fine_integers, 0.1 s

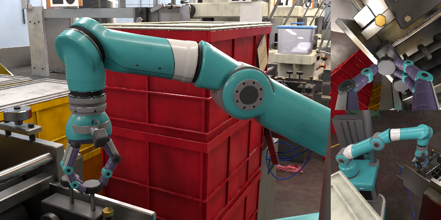R 128 509 1012, 0 0 -100, -20 98 0, 24, tips 0 -20 122, 10 19 123, -10 18 123. Camera -465 533 1285, 94 -24 -25, -25 -97 0
12758,50868,101164,-3155,31226,30,2390,0,-1958,12183,967,1926,12305,-967,1817,12296

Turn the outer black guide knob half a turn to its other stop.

12701,50793,101248,-9603,29895,43,911,0,234,11280,967,104,11687,-967,48,11626
